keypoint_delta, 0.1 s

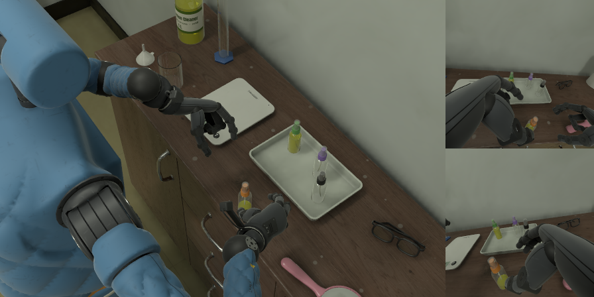R 62 1147 720, -26 68 69, 94 0 35, 60, tips 17 8 124, 27 84 125, 6 85 125, -13 40 67. L -26 1047 831, 39 75 -54, -67 -17 -72, 39, tips 16 -8 123, 27 -84 125, 6 -44 75, -13 -40 66. Camera 1273, -1 79 61, 100 2 0

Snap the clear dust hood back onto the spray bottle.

R503491493495499499504500502t500500500i500500500m500500500r500500499 L500500500497500497503501504t500500500i500500500m500500499r500500500
